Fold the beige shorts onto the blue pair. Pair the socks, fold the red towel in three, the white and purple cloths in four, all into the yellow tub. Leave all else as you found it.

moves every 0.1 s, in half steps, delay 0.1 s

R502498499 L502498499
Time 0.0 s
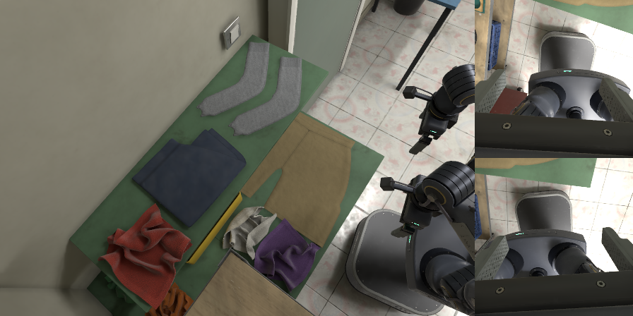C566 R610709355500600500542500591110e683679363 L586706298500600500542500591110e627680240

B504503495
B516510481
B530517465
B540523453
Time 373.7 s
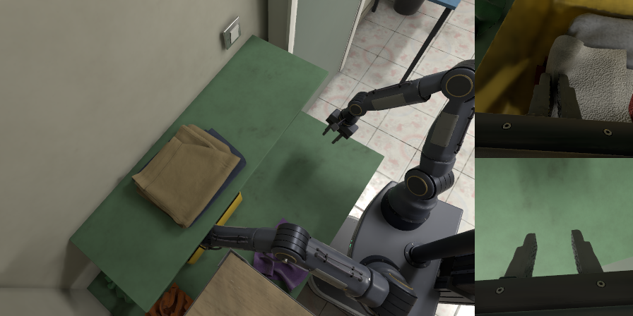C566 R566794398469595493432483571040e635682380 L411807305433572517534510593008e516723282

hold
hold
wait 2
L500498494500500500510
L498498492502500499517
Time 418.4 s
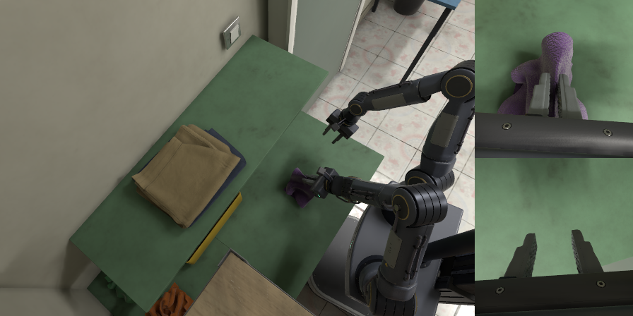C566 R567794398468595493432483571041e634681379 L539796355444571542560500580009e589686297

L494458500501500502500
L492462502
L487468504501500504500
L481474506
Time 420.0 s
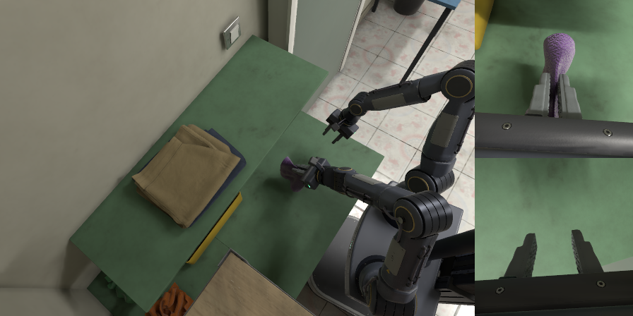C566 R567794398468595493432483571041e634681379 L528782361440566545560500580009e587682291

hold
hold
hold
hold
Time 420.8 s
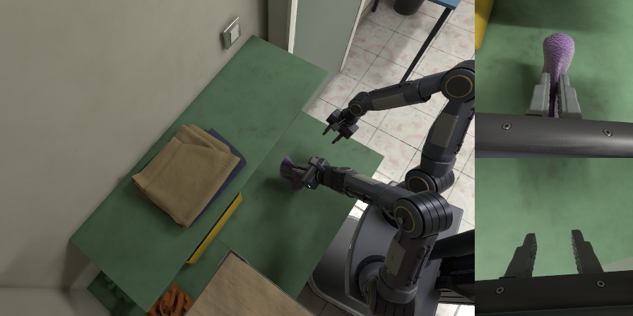C566 R567794398468595493432483571041e634681379 L528782361440566545560500580009e587682291

hold
hold
hold
hold
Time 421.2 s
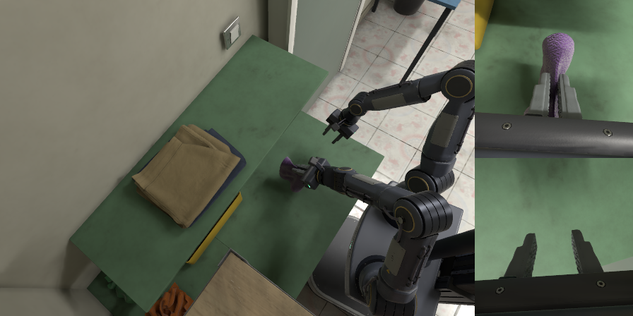C566 R567794398468595493432483571041e634681379 L528782361440566545560500580009e587682291

hold
hold
hold
hold
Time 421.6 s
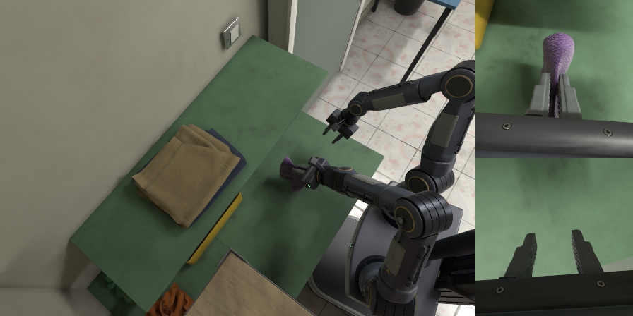C566 R567794398468595493432483571041e634681379 L528782361440566545560500580009e587682291

hold
hold
hold
hold
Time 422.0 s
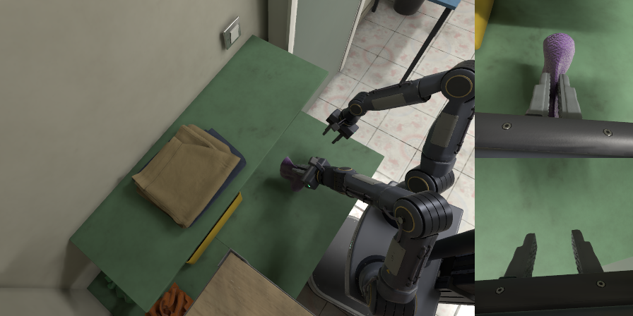C566 R567794398468595493432483571041e634681379 L528782361440566545560500580009e587682291

hold
hold
hold
hold
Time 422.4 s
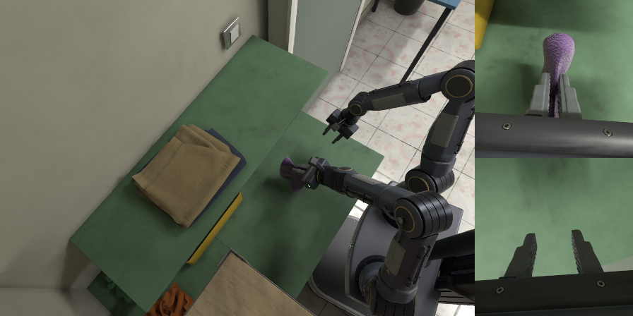C566 R567794398468595493432483571041e634681379 L528782361440566545560500580009e587682291

hold
hold
L487498504503500501500
L472498511504500505500
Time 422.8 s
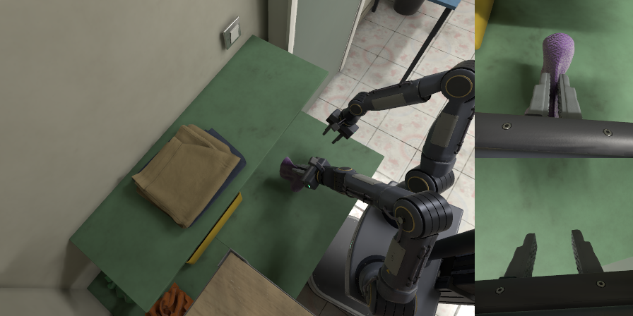C566 R567794398468595493432483571041e634681379 L528782361440566545560500580009e587682291

L454496521507500508500
L444494527508500510500
L439496526508498510500
L437496527508498510500
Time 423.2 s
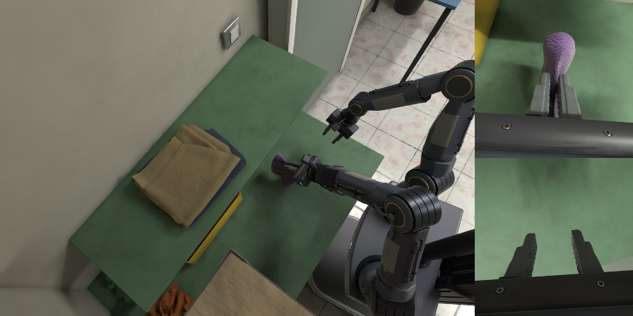C566 R566794398468595493432483571041e634681379 L519781365436561547560500580009e583685295

L435494527508498510500
L437494525508498510500
L435494526508500510500
L430496525508498510500
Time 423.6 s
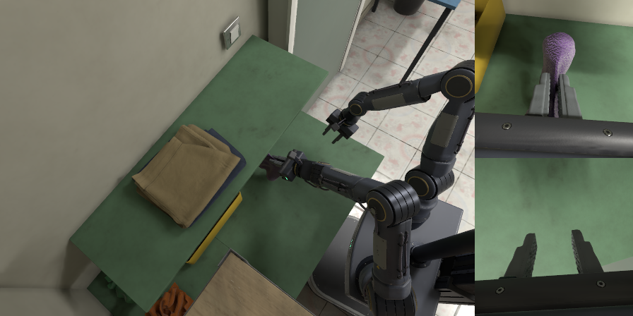C566 R566794398468595493432483571041e634681379 L505781371431554549558500581009e574690300

L430496523508498510500
L430496523508498510500
L434496517508498510500
L435496513505498509500
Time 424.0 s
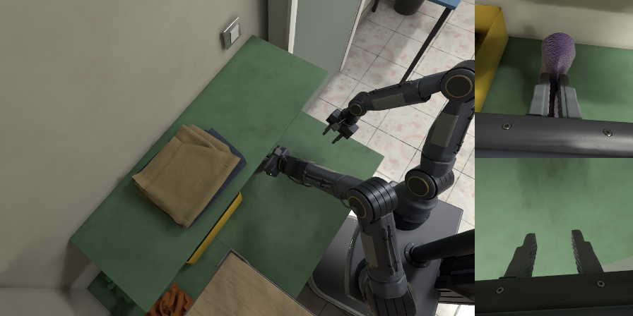C566 R566794398468595493432482571041e634681379 L490781377427546551557500582009e565696305

L441498505504498505500
L444498497503498503500
L446500488501498504500
L444498483501498502500
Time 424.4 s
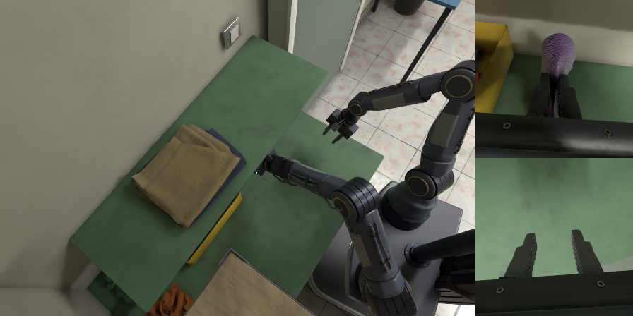C566 R566794398468595493432483571041e634681379 L476780379425541551556500583009e557701306

L443498474
L443498468501498502500
L446500463501498502500
L453502461
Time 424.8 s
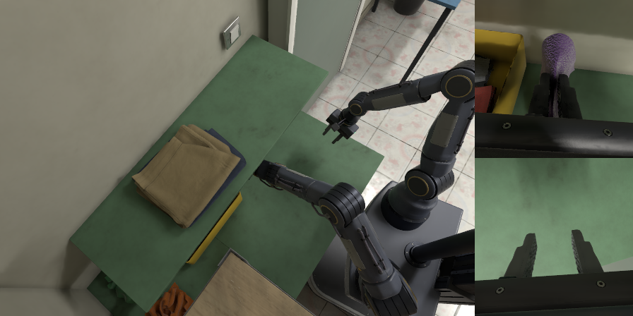C566 R566794398468595493432483571041e634681379 L463781374424540550555500583009e548704303

L464502459500498500500
L469504457499498498500
L472506459499498496500
L474508460499498496500
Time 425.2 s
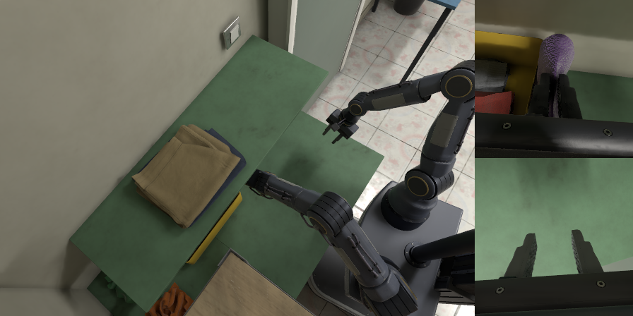C566 R566794398468595493432483571041e634681379 L456782367423540550555500584009e540704297

L474512460496500495500
L475512462496500493500
L476514464496500493500
L481514466496498493500
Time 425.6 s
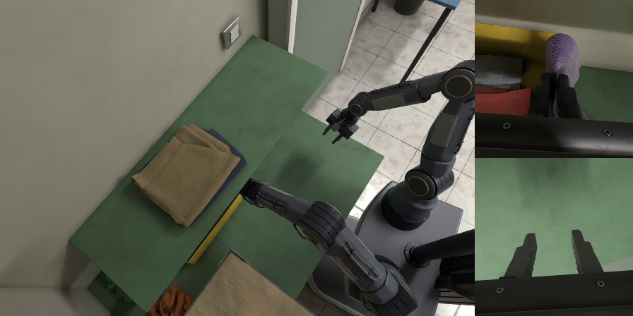C566 R566794398468595493432483571041e634681379 L449784358425545549555500584009e535704291

L481516468494498494500
L481518468493500492500
L482522470495500491500
L484524471495500491500
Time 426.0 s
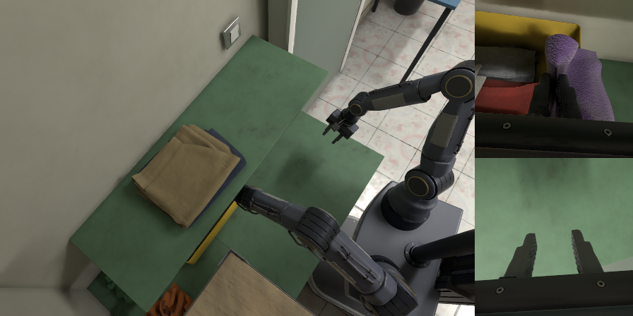C566 R567794398468595493432483571041e634681379 L445788352428551547554500584009e531705287

L487524473492500490500
L488522475492500490500
L486522475493498492500
L486522477495498491500
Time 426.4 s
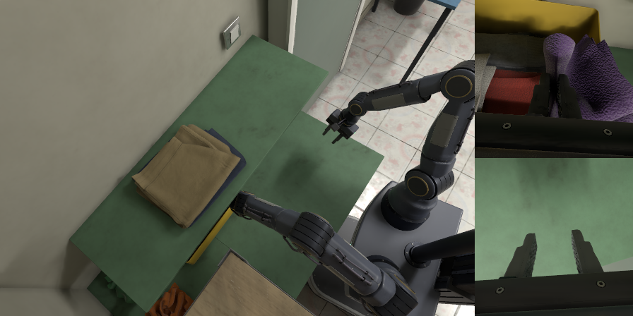C566 R566794398468595493432483571041e634681379 L441793347432558544555500584009e528707285

L489520480496500493500
L489518478496500493500
L489518480496500493500
L490518482496500493500
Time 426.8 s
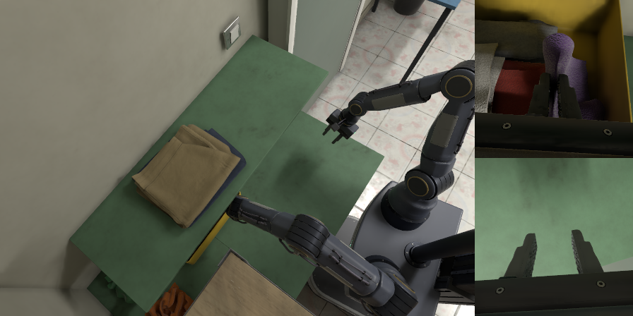C566 R566794398468595493432483571041e634681379 L438798342436564542554500584009e525709284

L490518482496498495500
L490516482496498495500
L490514482496500495500
L487512481496500495500
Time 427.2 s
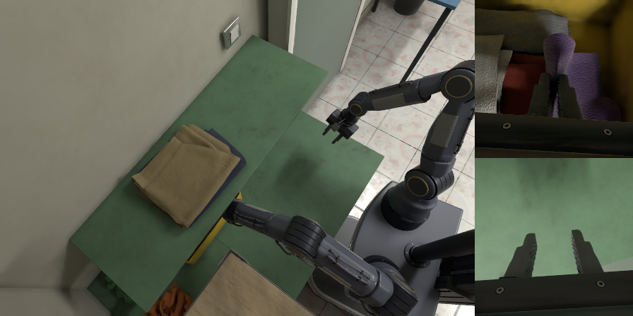C566 R566794398468595493432483571041e634681379 L436803339439568540554500584009e524712284

L487512481
L488512483497500497500
L490510482497500497500
L490508482
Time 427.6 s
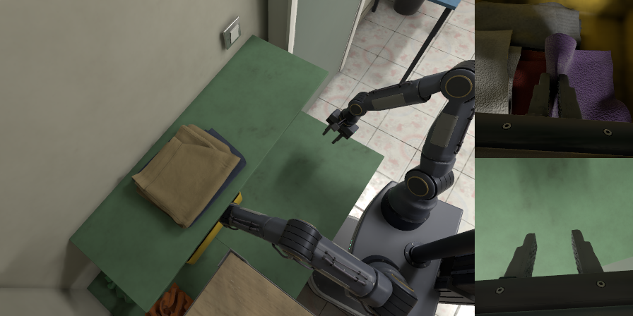C566 R566794398468595493432483571041e634681379 L433806335441571538554500584009e521715283

L491506486499500498500
L494504489
hold
hold
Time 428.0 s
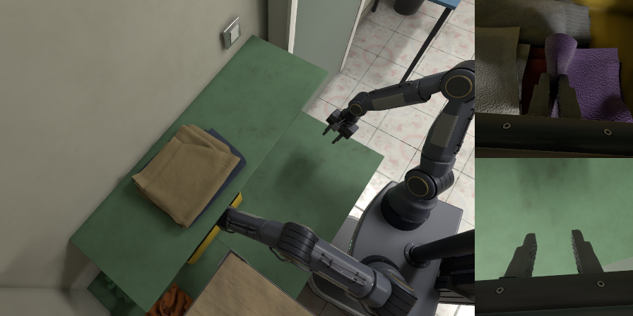C566 R566794398468595493432483571041e634681379 L431807333442572538555500584009e519716281

hold
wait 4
L499498496500500500510
L498498494500500500519
L498496492
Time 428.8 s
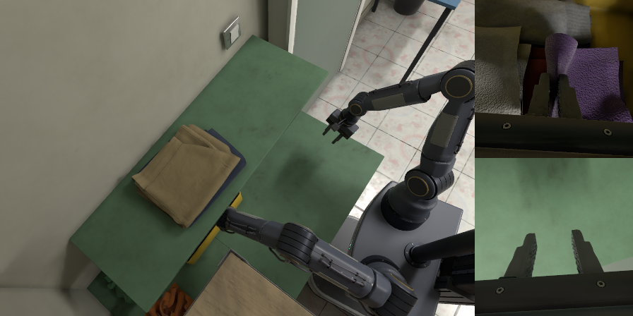C566 R566794398468595493432483571041e634681379 L431807332442572538555500584009e519716281

L498494492500498500532
L498486494501498504500
L501478496505498509507
L506470498508496512500
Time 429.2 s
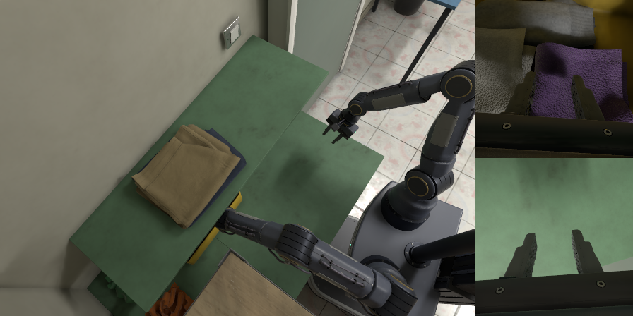C566 R566794398468595493432483571041e634681379 L430806331441572538554500584041e519715280

L511466501509494516503
L518462505510494518500
L523462507509492516504
L525470506509490510500
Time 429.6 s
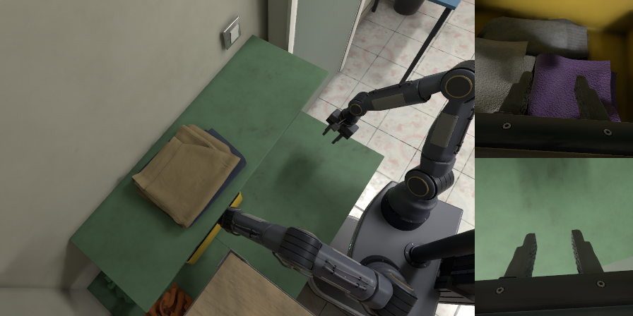C566 R566794398468595493432483571041e634681379 L431800332434564539551500586049e521710277

L525476505509490501504
L525482506513488494500
L527484506518486490505
L527486506523482488500
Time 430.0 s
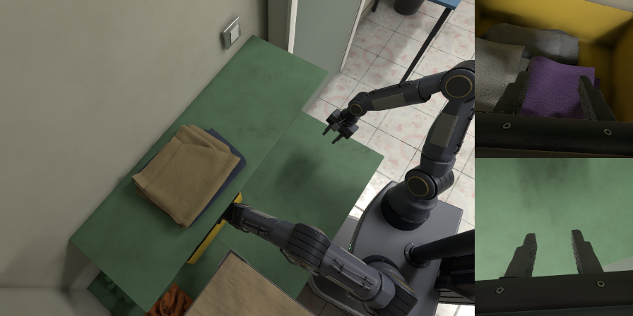C566 R566794398468595493432483571041e634681379 L437794334428557539544495590057e525705278

L528484508528482489504
L528484508530480488500
L525488506530480488503
L525486506530480490500
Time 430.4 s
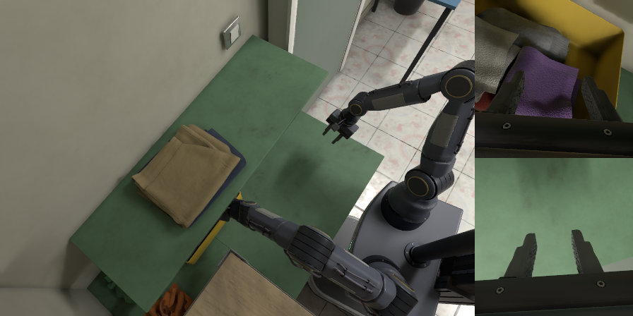C566 R566794398468595493432483571041e634681379 L443791335427556540530474592066e527702276

L525488505529478491504
L522488503523478493500
L523486505519480494503e506494498
L522486503520480491500e506492498
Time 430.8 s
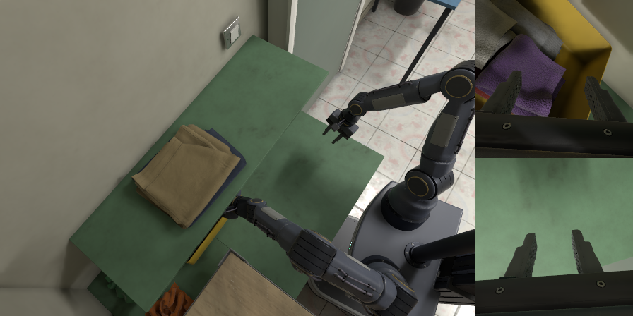C566 R566794398468595493432483571041e634681379 L448789337425553539513454588073e527700273

L521490501519480487504e509490501
L522490503519482487500e511490503
L522488503518484486503e511490501
L522488503518484486500
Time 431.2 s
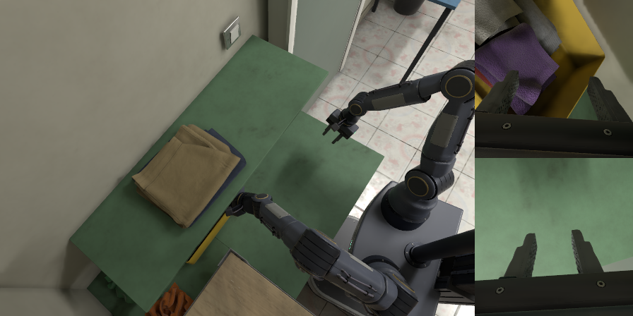C566 R566794398468595493432483571041e634681379 L453786338424554535496441581080e529698273

L522490503520484485500
L522492503520486485500
L522490503520486485505
L522490503522486484500
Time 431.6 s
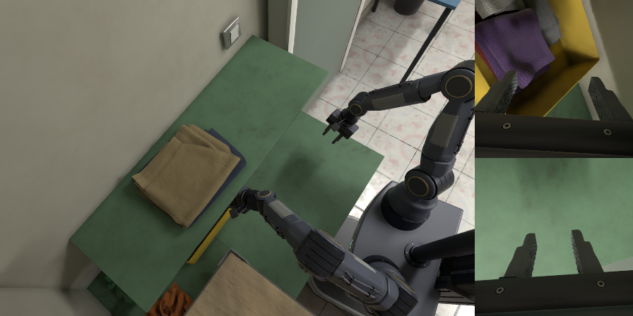C566 R566794398468595493432483571041e634681379 L457784339426557535480431570083e531695272

L520490504523488486500
L515492501518492490500
L511494501513494494500
hold
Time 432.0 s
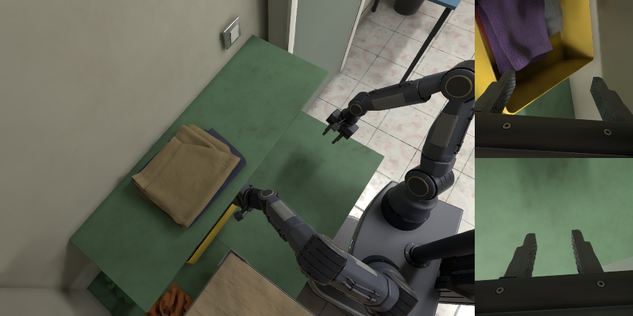C566 R566794398468595493432483571041e634681379 L461783340428559537467424556088e531694269

hold
L501498497500500500500
hold
L503498497
L513500494499498498500
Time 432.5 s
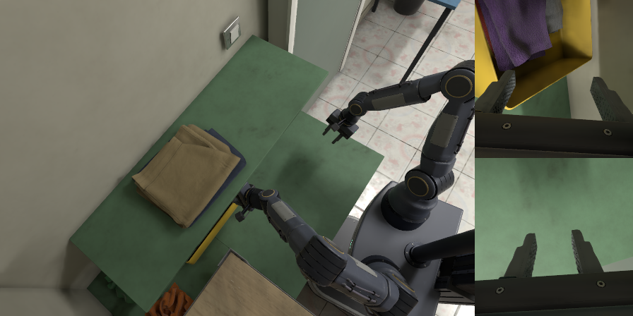C566 R566794398468595493432483571041e634681379 L462782340429559538465423554088e531694268

L524498490499498496500
L539494485499496492500
L550492479499496490500
L554490478496494489500
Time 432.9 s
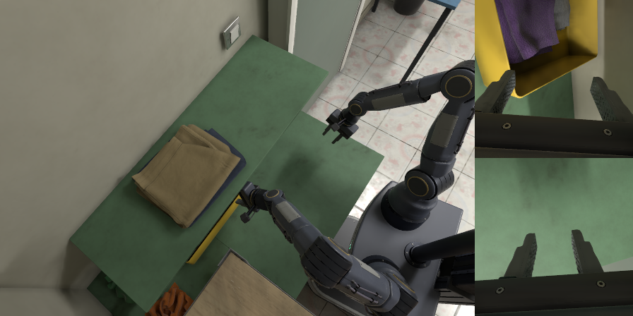C566 R566794398468595493432483571041e634681379 L468782338430562536461425553088e534691267

L552488479496494489500
L553486481496494489500
L552486479496494487500
L551482481496496487500
